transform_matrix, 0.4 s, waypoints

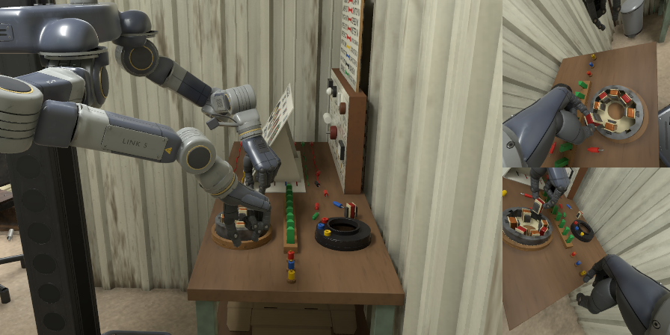R 416 -277 118, 0 0 -100, 82 58 0, 13, tips 15 27 124, 15 67 126, 6 43 74, -10 40 66, -21 39 60. L 418 1 104, -12 12 -99, -66 73 16, 7, tips 15 -31 124, 15 -62 126, 7 -45 63, -10 -42 56, -22 -41 51. Base. Camera 489 -1177 583, -6 94 -33, 100 6 -1
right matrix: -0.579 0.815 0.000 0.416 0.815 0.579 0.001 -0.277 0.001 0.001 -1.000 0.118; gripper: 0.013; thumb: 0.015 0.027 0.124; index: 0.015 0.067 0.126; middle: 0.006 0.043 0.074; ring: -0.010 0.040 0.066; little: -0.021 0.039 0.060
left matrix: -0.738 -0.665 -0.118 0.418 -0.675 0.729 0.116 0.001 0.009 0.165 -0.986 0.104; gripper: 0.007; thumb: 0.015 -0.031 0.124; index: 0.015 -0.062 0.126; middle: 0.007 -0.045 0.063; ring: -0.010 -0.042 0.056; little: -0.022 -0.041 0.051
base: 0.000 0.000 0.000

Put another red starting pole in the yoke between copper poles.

right matrix: -0.579 0.815 0.000 0.416 0.815 0.579 0.001 -0.277 0.001 0.001 -1.000 0.119; index: 0.015 0.067 0.125; middle: 0.006 0.043 0.073
left matrix: -0.706 -0.700 -0.108 0.420 -0.708 0.697 0.111 -0.006 -0.002 0.155 -0.988 0.099; gripper: 0.000; thumb: 0.016 -0.044 0.120; index: 0.017 -0.048 0.121; ring: -0.011 -0.043 0.056; little: -0.021 -0.041 0.051
